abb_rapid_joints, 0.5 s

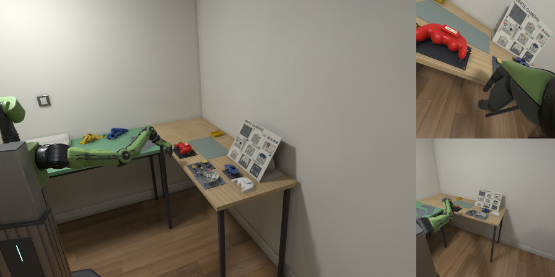R joints 48 49 51 -88 57, 502 -678 66, 0 0 -100, -2 -100 0, 11, tips 15 29 124, 15 66 126, 6 44 74, -10 40 66. Torso joints 614. Base. Camera -1242 -709 892, 91 -14 -38, -16 -99 -4
MoveAbsJ [47.5,48.5,51.2,-88.2,57.4], vmax, fine, tool0;
g_MoveTo 11.2;
Set_thumb [14.7,28.5,124.3];
Set_index [15.1,65.7,125.6];
Set_middle [6.2,43.7,74.1];
Set_ring [-10.0,40.3,65.9];
Set_torso [613.9];
Set_base [0.0,0.0,0.0];

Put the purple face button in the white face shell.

MoveAbsJ [47.5,48.6,51.2,-88.2,57.4], vmax, fine, tool0;
g_MoveTo 11.1;
Set_thumb [14.5,28.5,124.3];
Set_index [14.9,65.5,125.6];
Set_middle [6.6,43.9,74.3];
Set_ring [-10.0,40.3,65.6];
Set_base [123.8,-11.3,-10.8];
